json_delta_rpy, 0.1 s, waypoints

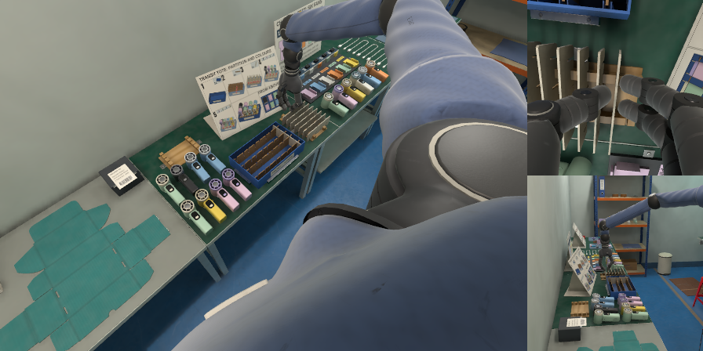R 751 -750 905, -4 0 -100, 99 13 -4, 8, tips 0 -16 176, 15 14 178, -15 15 178. Base. Camera 112 -57 1720, 42 -35 -83, -64 -77 0

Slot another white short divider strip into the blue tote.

{"arm": {"position": {"x": 2.6, "y": -3.1, "z": -8.3}, "rotation": {"roll": -0.4, "pitch": -0.2, "yaw": -1.9}, "thumb": {"thumb_x": 0.0, "thumb_y": -0.1, "thumb_z": 0.0}, "index": {"index_x": 0.0, "index_y": -0.3, "index_z": 0.0}, "middle": {"middle_x": 0.0, "middle_y": 0.1, "middle_z": 0.0}}}
